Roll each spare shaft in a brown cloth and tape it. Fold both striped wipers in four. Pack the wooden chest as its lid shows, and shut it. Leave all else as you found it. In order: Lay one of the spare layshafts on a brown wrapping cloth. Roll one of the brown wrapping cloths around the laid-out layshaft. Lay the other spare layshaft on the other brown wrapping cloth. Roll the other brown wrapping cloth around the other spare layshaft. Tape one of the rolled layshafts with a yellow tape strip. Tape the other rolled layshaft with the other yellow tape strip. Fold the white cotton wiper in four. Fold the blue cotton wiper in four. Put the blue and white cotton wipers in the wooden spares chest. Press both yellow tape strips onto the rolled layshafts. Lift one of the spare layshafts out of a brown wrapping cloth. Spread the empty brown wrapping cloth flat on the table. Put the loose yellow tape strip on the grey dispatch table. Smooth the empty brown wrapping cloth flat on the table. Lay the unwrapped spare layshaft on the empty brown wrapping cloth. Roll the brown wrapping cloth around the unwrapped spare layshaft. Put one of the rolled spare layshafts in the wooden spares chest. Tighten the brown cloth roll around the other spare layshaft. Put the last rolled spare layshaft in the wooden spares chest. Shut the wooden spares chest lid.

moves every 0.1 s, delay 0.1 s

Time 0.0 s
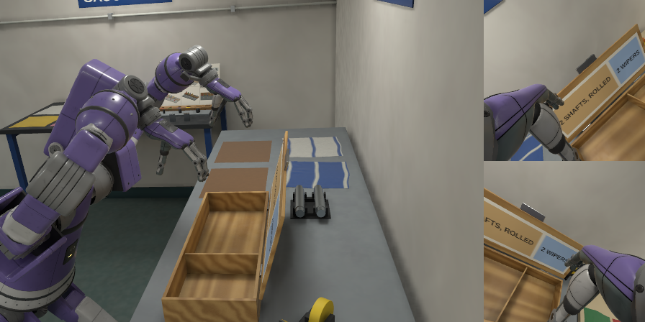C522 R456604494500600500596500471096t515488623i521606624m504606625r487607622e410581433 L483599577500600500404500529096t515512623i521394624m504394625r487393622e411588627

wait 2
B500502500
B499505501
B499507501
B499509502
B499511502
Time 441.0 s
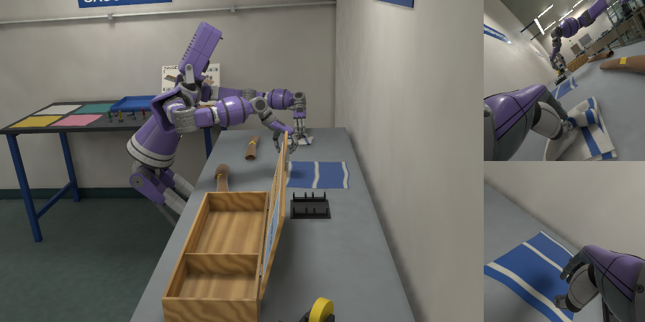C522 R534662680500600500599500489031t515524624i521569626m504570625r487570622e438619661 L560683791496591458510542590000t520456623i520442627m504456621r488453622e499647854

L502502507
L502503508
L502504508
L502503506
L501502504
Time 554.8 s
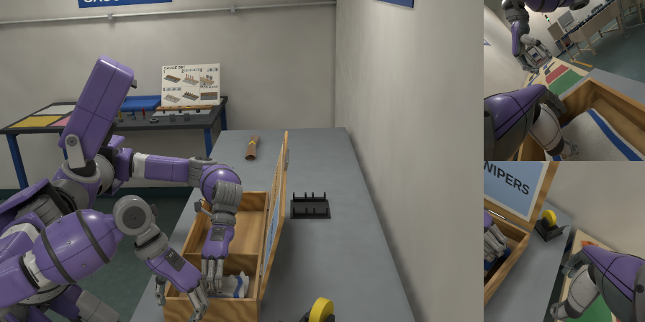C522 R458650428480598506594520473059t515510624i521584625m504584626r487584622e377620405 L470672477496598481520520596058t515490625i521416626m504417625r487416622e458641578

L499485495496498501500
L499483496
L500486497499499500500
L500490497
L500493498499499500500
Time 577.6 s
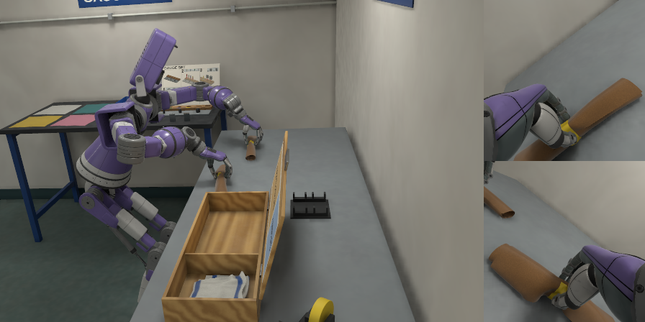C522 R466684673514599500599486502028t517523626i521565626m504565627r487577622e395627608 L501683769491600500401491511025t518475626i522435626m504436627r487423622e436630833

hold
hold
hold
hold
hold
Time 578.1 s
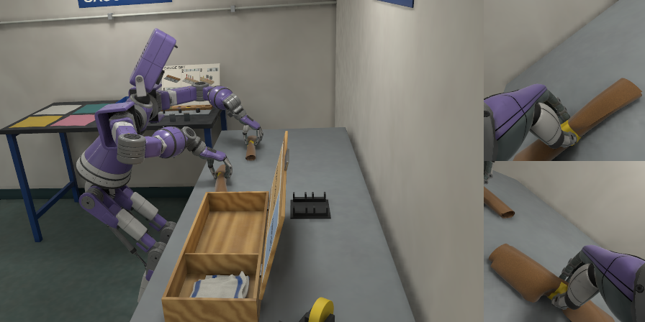C522 R466684673514599500599486502028t517523626i521565626m504565627r487577622e395627608 L500684769491600500401491511025t518475626i522435626m504435627r487423622e436630833

hold
Rt498505498i500501499m500501498r500489500 Lt497497498i499499499m500498498r500510500
Rt497500498i500507499m501507498r500495500 Lt496503498i499493499m501491498r500505500
Rt497494497i500514498m501514497r500503500 Lt496509498i499486498m501484498r500497500
Rt498488498i500517499m501515499r500510499 Lt497514499i500482498m501484499r500490500
Rt500490500i500510500m500509501 Lt500510500i500490500m500492500
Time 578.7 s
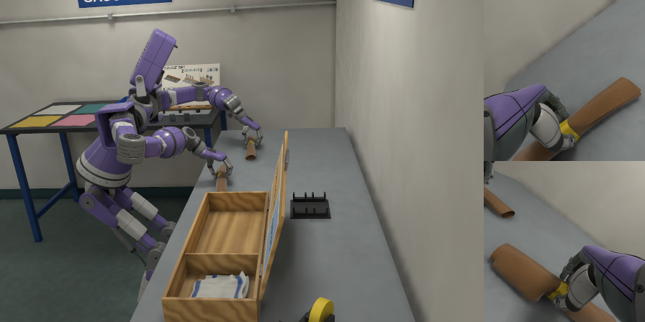C522 R466684673514599500599486502034t515523624i521572625m504572625r487572622e395627608 L500684769491600500401491511035t515478624i521428625m504427625r487427622e436630833

Ri500503500 Lt501504501i500498501
Rt501499501
Ri500498500m500499500
hold
hold
hold
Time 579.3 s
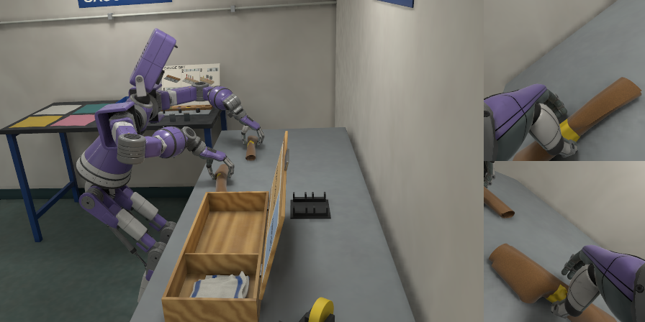C522 R466684673514599500599486502052t515513624i521580625m504580625r487580621e395627608 L500684769491600500401491511052t515487625i520420626m504419625r487419622e436630833

hold
hold
L500499500
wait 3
R500502500500500501500 L500502500500499499500
R500504500500500503500 L500504500500499498500
R500506500500501504500 L499506500500499497500
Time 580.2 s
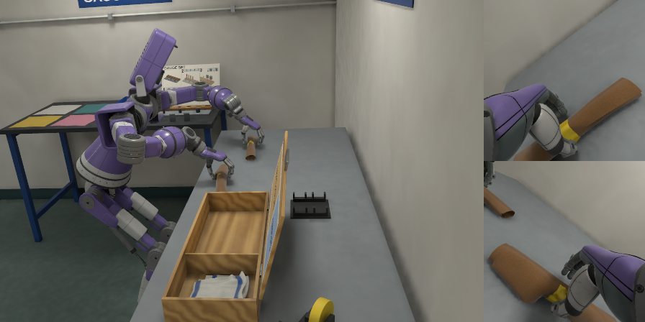C522 R466684673514599500599486502052t515513624i521580625m504580625r487580621e396627608 L500684769492600500401492510052t515487625i520420626m504419625r487419622e436630833

R500507500500502505500 L499508500500499496500
R500509500500502506500 L498509500500498496500
R500509500500501506500 L498509500499498496500
R500507499500501504500 L498507499499499497500
R500504500500501503500 L499505500
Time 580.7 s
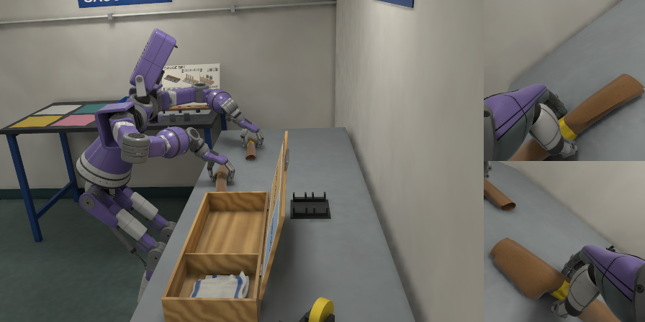C522 R466688673505600500600495500052t515513624i521580625m504580625r487580621e399627610 L500688769498600500400498507052t515487625i520420626m504419625r487419622e435632834

R500502500 L500502500500500499500
hold
hold
hold
Rt500505500i500495500m500495500r500495500 Lt500494500i501505500m500504501r500505500
hold
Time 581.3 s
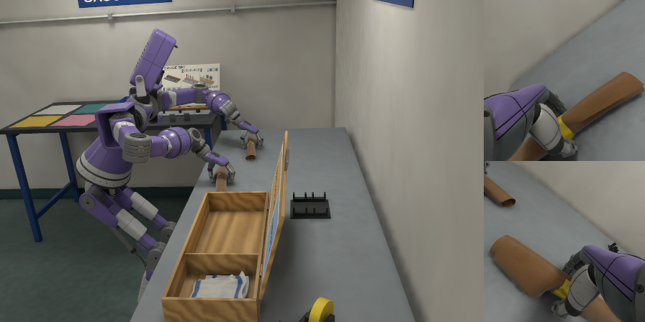C522 R466689673502600500600498499050t515514625i521579625m504579625r487580621e400627610 L500689769500600500400500507050t515486625i521421626m504420625r487420622e435633835

Rt500505500i500495500m500495500 Lt500494500i500505500m500505500r500505500
Rt500504500i500496500m500495500r500495500 Lt500495500i500506500m500506500r500505500
Rt500504500i500496500m500495500 Lt500495500i500506500m500506500r500505500
Rt500504500i500496500m500495500r500496500 Lt500495500i500506500m500505500r500505500
Rt500505500i500496500m500495500r500496500 Lt500495500i500506500m500505500r500505500
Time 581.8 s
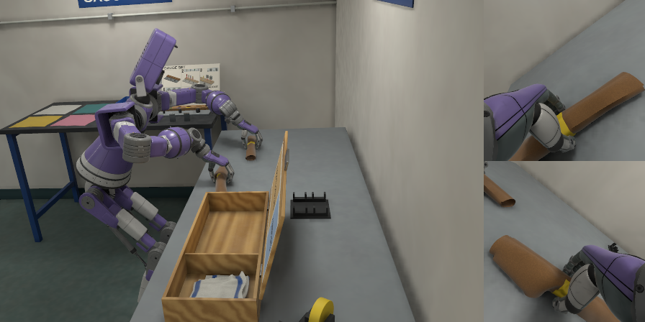C522 R466689673502600500600498499037t515521625i521572625m504572626r487573621e400627610 L500689769500600500400500507035t515479625i521429626m504428626r487428622e435633835

Rt500505500i500496500m500494500r500496500 Lt500494500i500506500m500505500r500505500
Rt500505500i500496501m500494500r500496500 Lt500493500i500507500m500505500r500506500
Rt500503499i500495500m500493499r500495500 Lt500497499i500508499m500506499r500506500
Rt500502499i500494500m500492499 Li500504499m500506499r500506499
Ri500492499m500497498r501495500 Lm500506500r500507499
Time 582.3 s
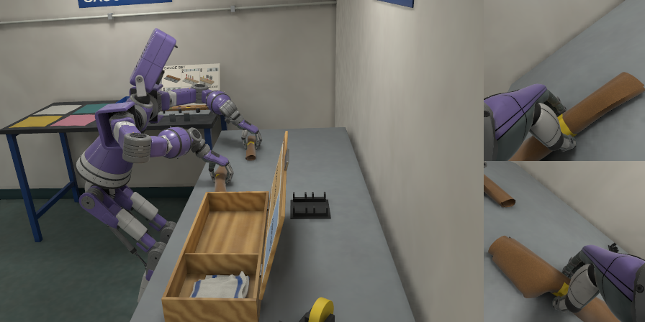C522 R466689673502600500600498499033t515520625i521568626m504568627r487569622e400627610 L500689769500600500400500507033t515481626i521433626m504433626r487434622e435633835

Rt500503500m500498499r501494500 Lm500506500r500507499
Rt500503500i500492499r500494500 Lt500495499m500507499r501504500
Rt500510498i499494498m500496499r500492499 Lm500508498r501501499
Rt501523495i499488496m500493498r500493499 Lm500503498r501503499
Rt503535490i499482494m500490497r501494498 Lt501482497i499508498m500506497
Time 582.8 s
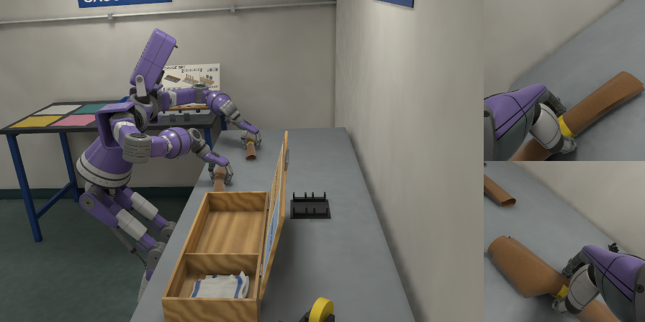C522 R466689673502600500600498499032t515518625i521564626m504564625r487564623e400627610 L500689769500600500400500507032t515483625i521434626m504436627r488437622e435633835

R500499500t503537488i499481493m500490496r501493498 Lt502471493i499514496m500509496r500504499
Lt503463488i499519493m500512495r500505498
hold
Ri500480493
Rt502536488m501489496
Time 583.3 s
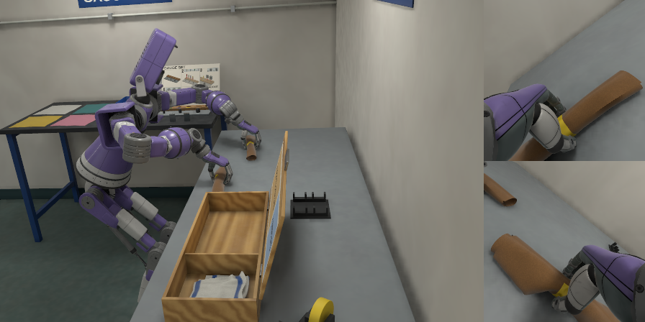C522 R466689673501600500600499499030t516519625i520565626m504564625r487563622e400627610 L500689769500600500400500507030t516481625i521435625m503436626r487437622e435633835

Rt502537488 Lt503464488m501513495
Ri499479492 Lt503463488
Li499520493
hold
hold
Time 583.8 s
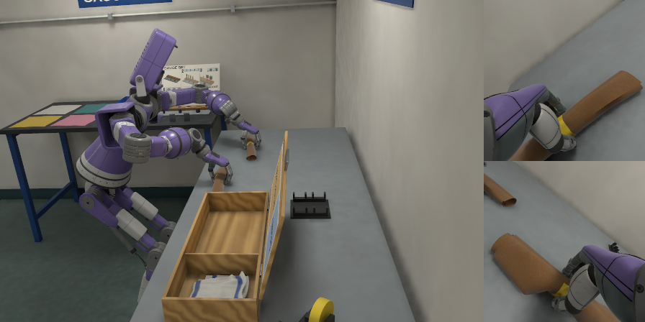C522 R466689672502600500600498499030t516519625i521564626m504564626r487563622e400627610 L500689769500600500400500507030t516481625i521435625m503436626r487437622e435633835

L500498500m501513495
L500497500
hold
hold
hold
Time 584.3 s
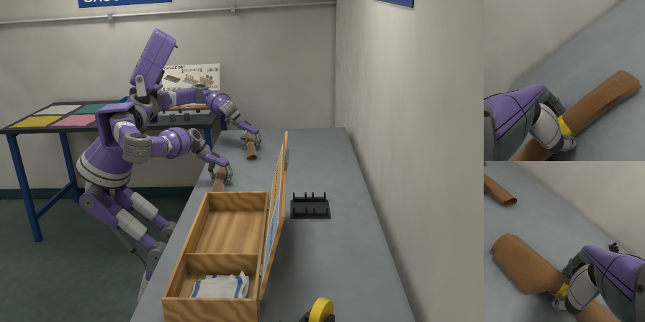C522 R466689673502600500600498499030t516519625i521564626m504564626r487563622e400627610 L500689769500600500400500507030t516481625i520435625m503436626r487437622e435633835

hold
R500497500 L499496500
R500496500 L499495500
R500493501 L500492500m501514495
R500490501 L500489500
R499487501 L500486500
R499485500i499478492m500489496 L499485500i500521493
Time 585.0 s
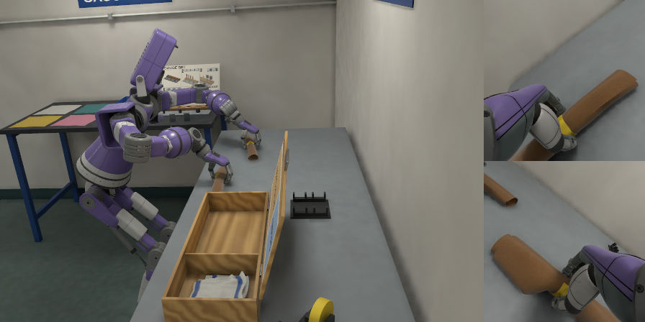C522 R466689673502600500600498499031t517519625i521565626m504564626r487563622e400627610 L500688769500600500400500507030t517481625i520434626m503437627r487438621e435633835

R499482500 L499481500t501462487
R499483500 L499482500
R499487500501500500500m500489496 L499486500m501514494
R499492500t501537488r500495498 L498492500
L499493500
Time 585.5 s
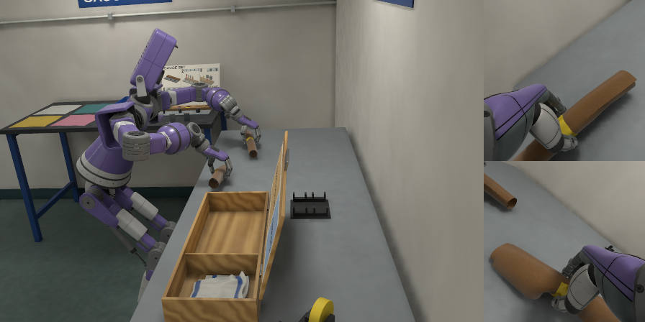C522 R466683673502600500600498499030t517519625i521565626m504563626r488561622e399625610 L500683769500600500400500507030t517481625i522434626m503437627r487438621e434631835

Ri499477492 Lt501461487
hold
Rt501538488
Ri499476491m501489495
hold
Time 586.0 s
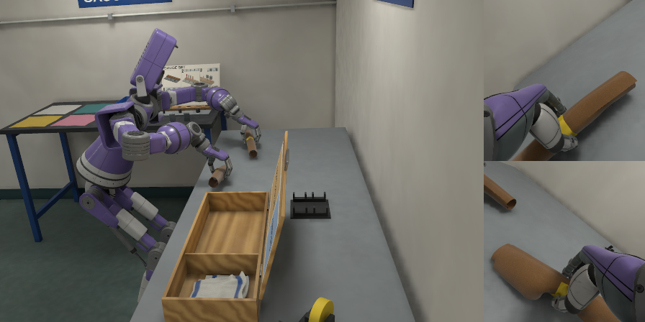C522 R466683673502600500600498499030t517520625i520566627m503563626r487561622e399625610 L500682769500600500400500507030t517481625i522434626m503437627r487438621e434631835

R498495500m501488495
R497495500 L498496500
hold
hold
hold
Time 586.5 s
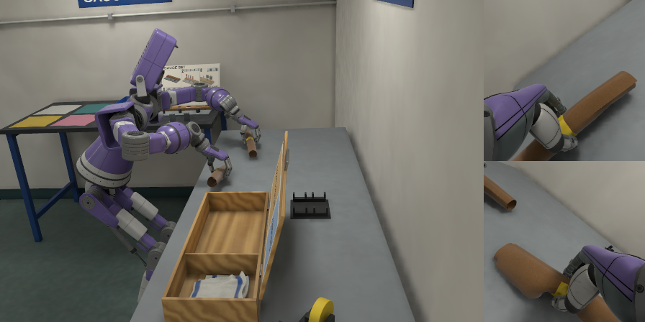C522 R466682673502600500600498499029t517520625i518566626m503563626r487561622e399625610 L500683769500600500400500507030t517481625i522434626m503437627r487438621e434631835

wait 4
R499495500501500500500 L499494500i498521492
R499494500502500500500 L499493500
R499492500503500500500 L499491500
R499491500504499500500 L499491500500501500500i500522492
R499491499504499500500 L498490500500502500500
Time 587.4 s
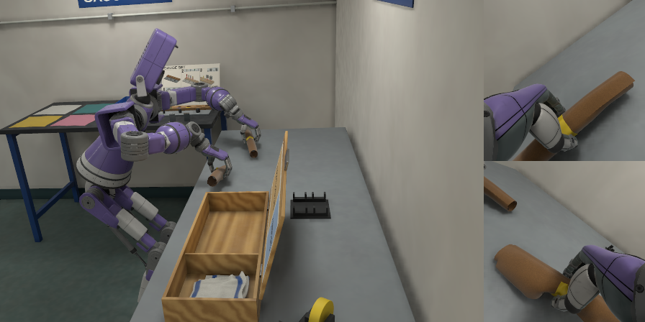C522 R466682673501600502600499499029t517520625i518566626m503563626r487560621e398625609 L500682769500600500400500507030t518481625i519434626m503437627r487438621e434630835

R498490499505500499500 L498490500
R498490499505500499500t501538487i502475491 L499489500499502500500
R499489499506500500500 L499489500
R499490499506499500500 L499489500500502500500
R499490499505499499500r501497499 L499489500m501514494
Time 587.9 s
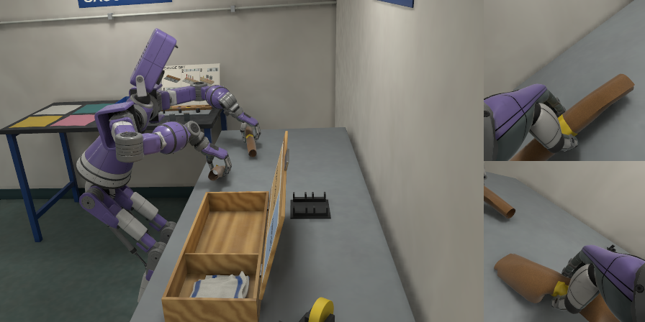C522 R466679673501599511600499500029t517520625i523566627m503562626r487559621e393625607 L500679769500600500401500510030t518481625i520434626m503437627r487438621e434629836

R499491499505500500500m501488495 L499489500500502500500
R499491500505500500500t503539487 L499490500
R499492499i496474491m501487495 L499492500
R498493499502499500500 L499493500
hold
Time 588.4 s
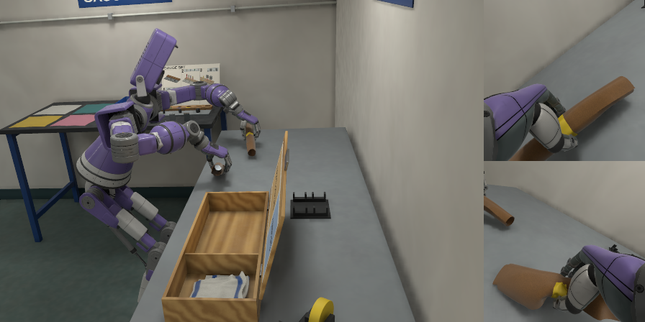C522 R466676672502598518600498500030t514520625i522566627m504563626r488558621e390625607 L500677769500600500401500513030t518481625i520434626m503438627r487439621e434629836

R498496500501500500500i499473490m501486494 L498494500
hold
Rt504540486i498473490
R499496500 Lt501461487
hold
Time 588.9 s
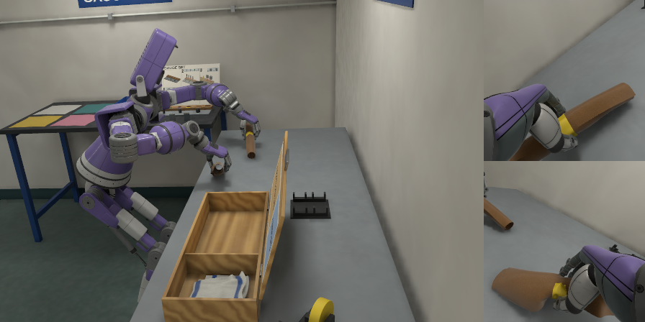C522 R466676672502598519600498500030t513519625i525565627m504562627r488558621e389625607 L500676769500600500401500513030t518481625i520434626m503438627r487439621e434629836

hold
Lr500501500
R499497500 L499496500
R499497500499500500500 L499497500
R499499500498500500500 L499499500499501500500r500502500e499498501
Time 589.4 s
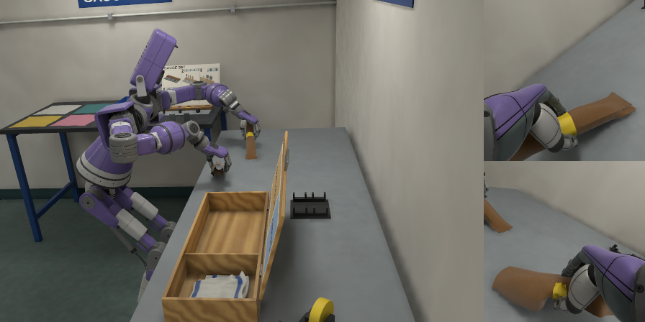C522 R466676672502598519600498501029t513520625i521565627m503562627r488558621e389625607 L500676769500600500401500513029t518480625i520433626m503438626r487441620e434629836

R499500501497500500500 L499501500e499498501
R499501501497500500500 L499502501m502514494
R499502501497500500500 L499503500r501503499
R499504500496500500500e507497502 L499504500500501500500
R499504501496500500500 L499504500i500523492
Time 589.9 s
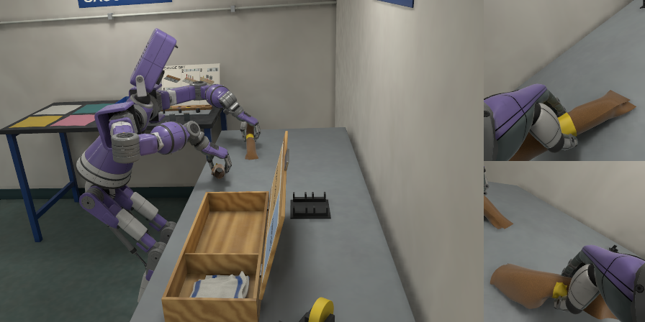C522 R466678672502599515600498501028t513521625i520565627m503562627r488559621e392625607 L500679769500600499401500513029t518480625i520434626m504438627r487441621e433629836

R499504501496500500500t505539487 L499504501t501461487m500514494
R499504501496501500500 L499504500
R499505501495501500500 L499505500
R499505501495500500500 L499505500
R499506501496500500500 L499504500
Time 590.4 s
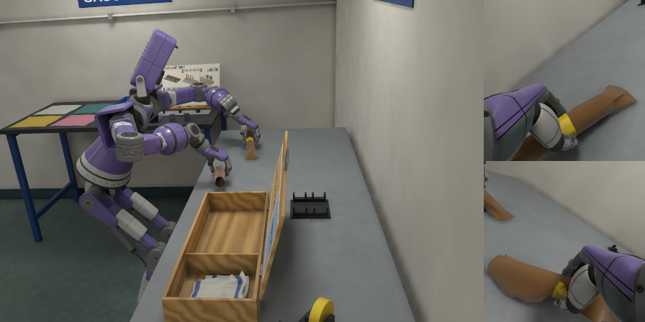C522 R466682673502600508600498501027t513522625i520565627m504562627r488561622e395625608 L500683769500600499401500514029t518480625i520434626m503438627r488440622e433631836

R499507501496500500500 L499504500
R499507501496500500500 L499504500
R499506501496500500500 L499503500
R499504500 L499502500
R500502500498501500500 L500500500
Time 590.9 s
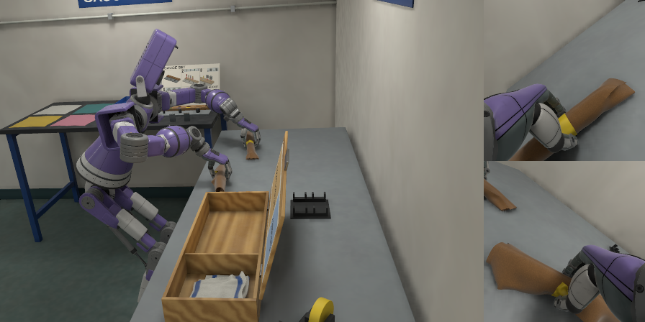C522 R466687673502600502600498501026t513522625i520564627m504562627r487563623e398626609 L500687769500600499401500514029t518480625i519435626m503438627r488439622e433633836

R500500500 L500499500
hold
R499498500499500500500
L499496500
hold
R500501500t504534489i500479492m501489495r500495498 L499500500501500500500t500464489i500520493m501512494r500503498
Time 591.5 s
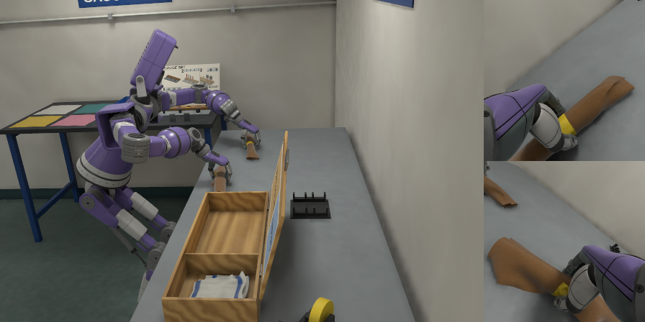C522 R466688673502600501600498501026t514522625i520563627m504562626r487563623e399627610 L500688769500600499401500514028t518480625i519435626m503438627r488439622e433633836

Rt503519496i500493497m500500498r500504499 Lt498480495i501507497m501500497r500494500e501496499
Rt502499499i500511499m500512499r500515499 Lt497499499i501491500m501490499r500488500
Rt501490500i500517499m500518499r501513499 Lt497507499i502486499m500484499r500484500
Rt501488500i500517499m501515499r501512499 Lt497510499i501485499m500485498r500488500
Ri500511499m500511499r500509500 Lt498510500m500488499r500490500
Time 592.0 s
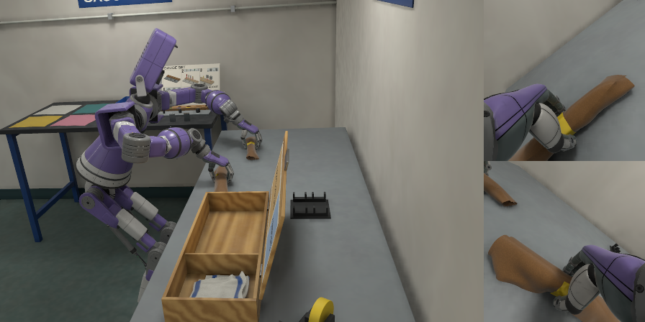C522 R466689673502600501600498501037t515520624i521572626m504573626r488574622e399626610 L500688769500600499401500514037t516480624i520427626m504429626r488428622e434632836

Rt500497500i500503500m500504500r500505500 Lt500504500i500496500m500495500
Rm500501500
Rm500499500 Lt501499500i500501500
Ri500499500 Lt500499500
Li500501500
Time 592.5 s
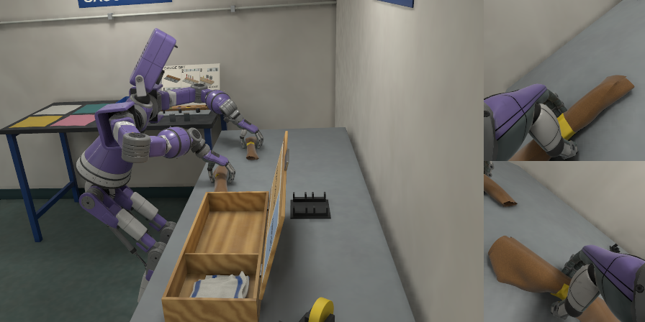C522 R466689673502600500600498501055t515512624i521582626m504582625r488582622e399626610 L500688769500600500401500514055t515489624i521418625m504418625r487418622e434632836

hold
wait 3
L501501500
R501500499
hold
hold
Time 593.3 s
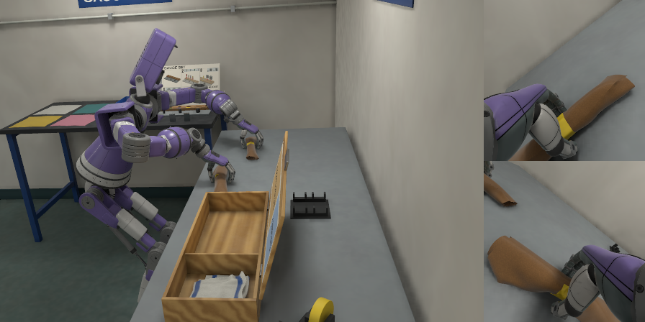C522 R466689673502600500600498501055t515512624i521581625m504582625r488582622e399626610 L500689769500600500401500514054t515488624i521419625m504418625r487418622e434632836

hold
R500495500t500495500i500505500m500505500r500505500 L500497500t500505500i500495500m500495500r500495500
R500489501 L500495500
R500481501t500496500 L500492501499500500500m500496500
R500476501500500501500 L500491501
R501470502 L500488501499500500500
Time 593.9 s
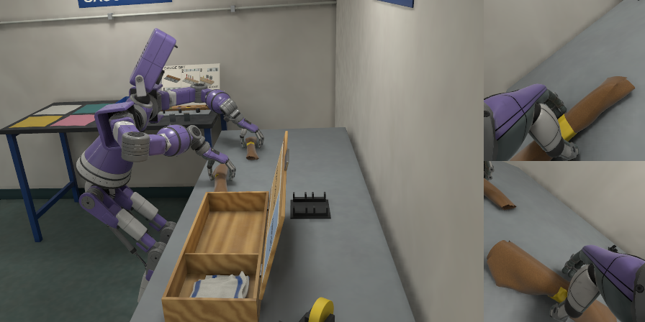C522 R466685673502600500600498501064t515508624i521586625m504586625r488586622e399625610 L500687769500600500401500514063t515492624i521414625m504414625r487414622e434632836

R503470505501500502500 L500487500499500500500
R507474514503500502500 L500486501498499500500
R511481522504500501500e521487510 L501486502e498499502
R512487528503500501500 L501487503498499501500e498495502
R513490530503500501500 L500487503e498493502
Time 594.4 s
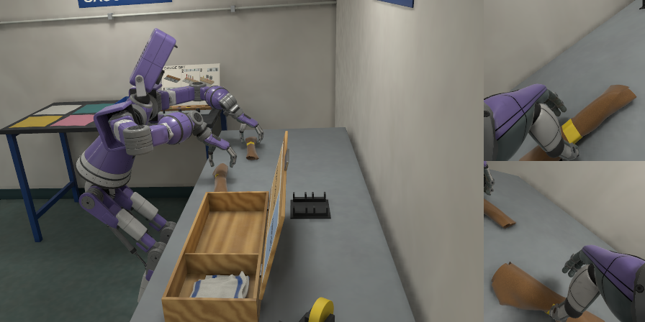C522 R468671678499600504600501501064t515508624i521586625m504587625r488587622e403619612 L500680769500600497401501514064t515493624i521414625m504414625r487414622e432630837

R513493531503500501500 L501488505497499501500e496494504
R513494531503500500500 L501491506496498501500
R514495532503500500500 L501494508496497502500
R514496531503500500500 L500494510496497502500
R514497531503500500500 L500495512495497503500
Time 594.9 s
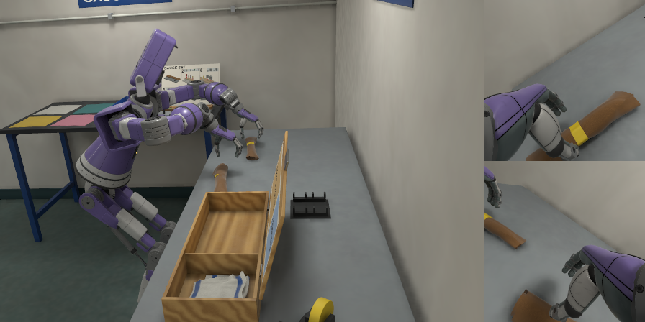C522 R475667696497600509600502501064t515508624i521586625m504587625r488587622e420615624 L500675772498600491401499510064t515493624i521414625m504414625r487414622e429628840

R514497531503500500500 L500496513495497503500
R514498531503500501500e523496523 L501496514496497502500
R514499531503500501500e521497522 L501497514496497502500
R515500531503500500500e521497525 L500497514495497502500
R515501532503500500500 L500498513495497503500
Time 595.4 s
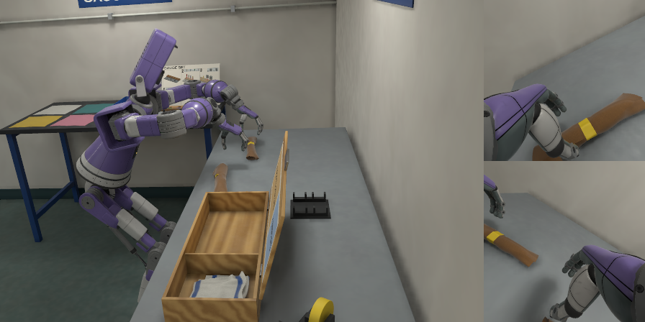C522 R482666713496599514600504501064t515508624i521586625m504587625r488587622e432614636 L500673779495598483400495505064t515493624i521414625m504414625r487414622e424628843

R515501531503500500500 L500498512496496503500
R516503530503500501500 L500500510496496503500
R516502530 L499502508496497502500
R516503531502500501500 L499505506
R516503531502501500500 L499509504
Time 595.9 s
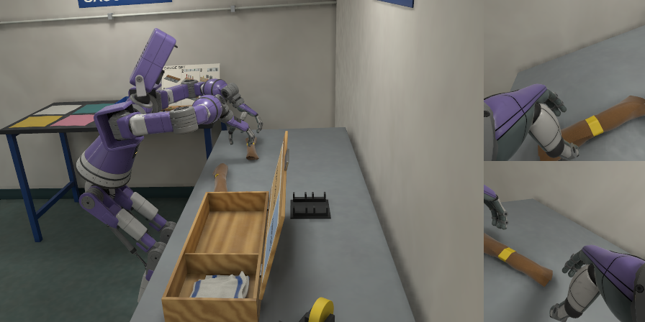C522 R488667727494598518600506501064t515508624i521586625m504587625r488587622e439615647 L499672783492597475400492500064t515493624i521414625m504414625r487414622e421628845

R516504530503501500500 L500512503
R516505529503500500500 L499514502
R515507530503500501500 L499514501
R514510529503501501500 L500513501
R512514526504501501500 L500513500
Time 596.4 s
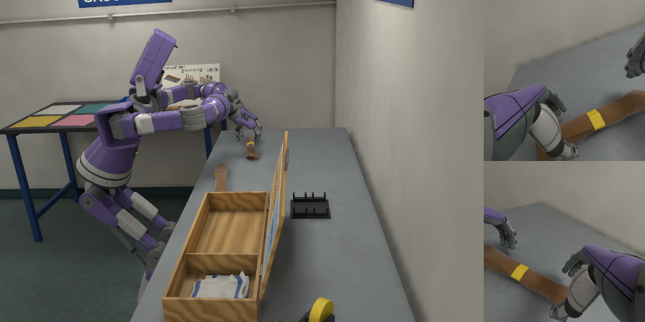C522 R496670745492597523600508501064t515508624i521586625m504587625r488587622e446619665 L499679785492596475400492500064t515493624i521414625m504414625r487414622e420630846

R508523518 L500514500
R504529508 L500514500
R501531503 L499513500
R500527501 L500511500
R500521501 L500508501
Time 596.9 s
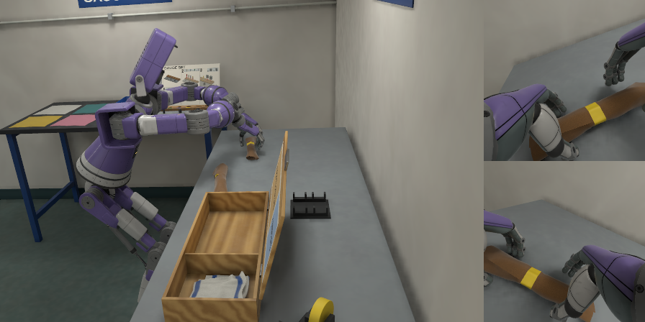C522 R499681752491596525600509500064t515508624i521586625m504587625r488587622e447625670 L499685785492596475400492500064t515493624i521414625m504414625r487414622e420631846

R500515500 L500506500
hold
L500501500
R500500500
hold
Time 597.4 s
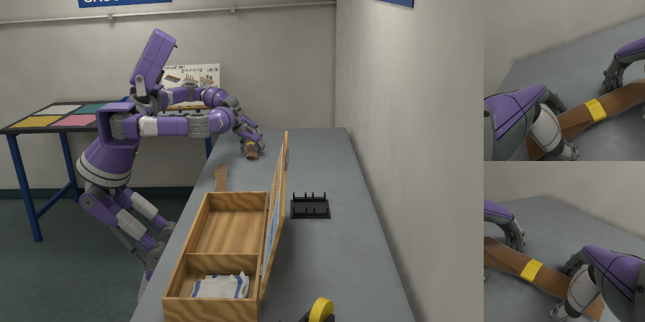C522 R499688752492596526600509500064t515508624i521586625m504587625r488587622e447629671 L499688785492596475400492500064t515493624i521414625m504414625r488414622e420632846

Rt500503500i500497500m500497500r500497500 Lt500496500i500504500m500503500r500502500
R499501500500500497500t500505500i500495500m500495500r500495500 L500501500499500498500t500494500i500506500m500505500r500505500
R499502500500500495500t500505500 L499502500499500495500t500494500i500506500m500505500
R499501500500500496500t500505500i500496500m500495500r500496500 Lt500499500i500501500m500501500r500505500
R500500500500500498500t500507500i500496500m500498500 Lt500492500i500504500m500502500r500506500
Rt501517498i500490499m500495499r500494500 Lt501484498i500509499m500504499r500506500
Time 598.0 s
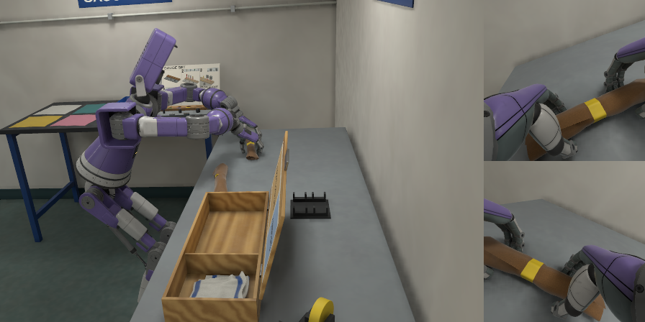C522 R499688752496597526600504500053t515513624i521581625m504581625r488581622e447629670 L498688785496597474400496500053t515487624i521419625m504418625r488419622e418633847

Rt502525495i500486498m500493499r500494500 Lt501479497i500512499m500507499
Rt500499500i500499500m500499500r500498500 Lt500502500i500501500m500502500
Rt499495501i500501501m500496501r499496500 Lt499506502i500499501m500504501r500505500
Ri500501500m500496501r499495500 Lt499506501i500499500m500504500r500505500
Lm500505500r500506500
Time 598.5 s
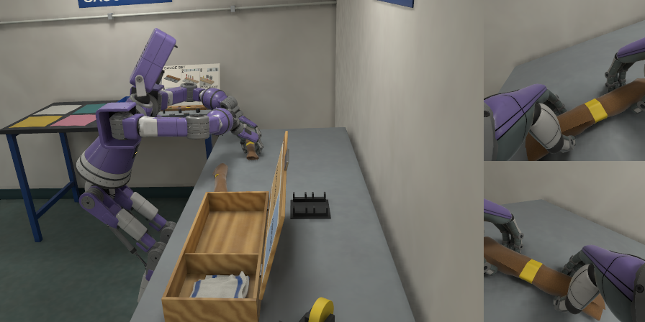C522 R499688752497597526600503500040t515521624i521575626m504575625r487575622e447629670 L499688785496596474400496500041t515480624i521425625m504424625r488426622e418633847

Rt500499500m500495500r500495500 Li500499500m500505500r500506500
Rm500494500r500495500 Lm500505500r500506500
Rr500495500 Lm500505500r500506500
Rm500494499r500495500 Lm500505500r500506500
Rm500494499r500495500 Lm500505500r500506500
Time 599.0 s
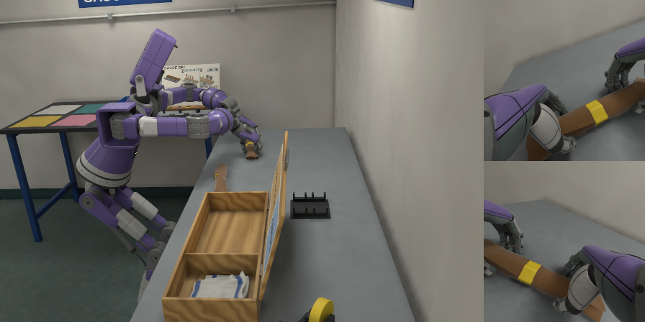C522 R499688752497597526600503500038t515519624i521576625m504569626r487567622e447629670 L499688785496596474400496500037t515481624i521424625m504432625r488435622e418633847

Rm500494499r500494500 Lm500505500r500507499
Rm500494500r500494500 Lm500505500r500507499
Rm500494499r501494499 Lm500506500r500507499
Rm500494499r501493499 Lm500506500r500507499
Rm500493499r501493499 Lm500506499r500507499
